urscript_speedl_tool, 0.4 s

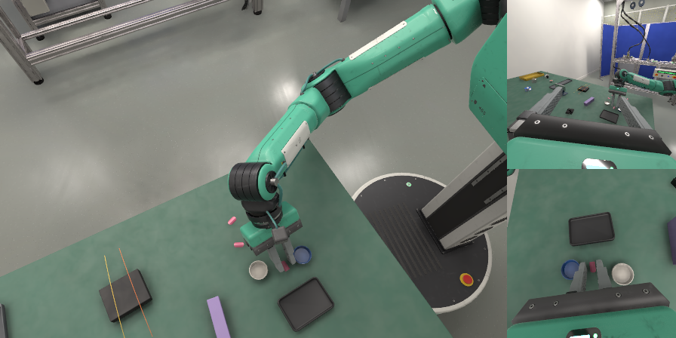R 61 735 190, 31 81 -49, -84 0 -54, 19. L 255 465 -106, -85 7 52, 52 18 83, 110. Camera 1609, -1 87 49, 100 1 0

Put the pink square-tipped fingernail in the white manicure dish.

speedl(in_tool([-0.010, -0.001, 0.013, 0.00, 0.00, 0.00]), a=5) # right
rq_move(210) # right
speedl(in_tool([0.000, 0.000, 0.000, 0.00, 0.00, 0.00]), a=5) # left
rq_move(0) # left
